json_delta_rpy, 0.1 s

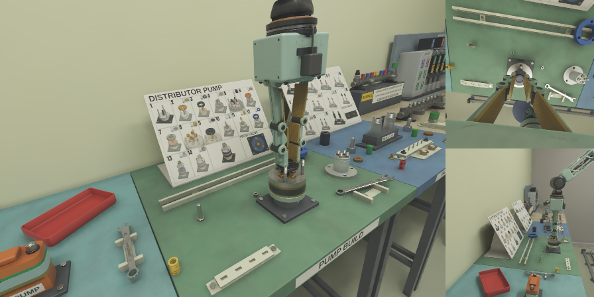R 633 -410 138, 0 0 -100, -78 -62 0, 25. Base. Camera 695 54 344, 17 -91 -37, -99 -15 -9

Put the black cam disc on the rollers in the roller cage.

{"arm": {"position": {"x": 0.1, "y": -0.2, "z": -0.4}, "grip": 0.11}}
